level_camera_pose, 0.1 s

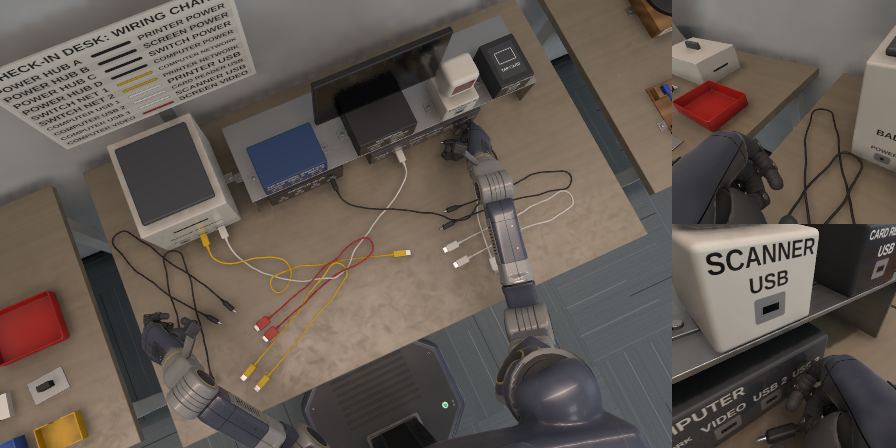R 286 1222 446, -48 83 29, 52 0 85, 17, tips 17 24 107, 17 69 108, 7 43 74, -10 41 66, -21 39 60. L -333 1122 17, 10 88 46, 98 0 -22, 13, tips 17 -27 107, 17 -67 108, 7 -43 74, -10 -40 66, -22 -39 59. Base. Camera 1996, 0 98 19, 100 0 0
R571805362452583529552500585017t500500500i500500500m500500500r500500500l500500500 L417781254510588546598500478013t500500500i500500500m500500500r500500500l500500500 B500500500

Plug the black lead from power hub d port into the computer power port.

R571808362452583529552500585017l500500499 Li499499500l500501500
